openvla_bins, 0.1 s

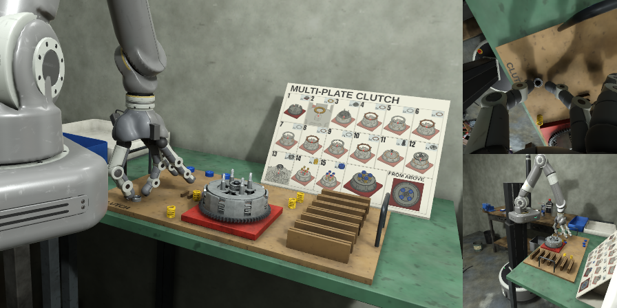R -204 74 915, -7 97 25, 71 -12 69, 20, tips 0 -23 176, 30 123 159, 0 20 178, -30 121 160. Camera 360, 7 -96 -25

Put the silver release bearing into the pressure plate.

128 128 128 128 128 128 25 128 130 127 128 127 129 128 125 126 128 127 129
